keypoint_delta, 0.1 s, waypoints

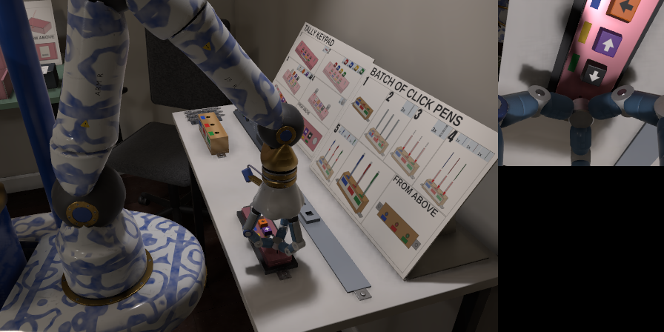R 45 556 629, 0 100 0, 99 0 13, 15, tips 0 -15 132, 14 8 132, -14 8 132. Camera 596, -1 52 86, 100 2 0

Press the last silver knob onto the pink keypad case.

R500505499513500502485500498t500503498i494497497m505497497
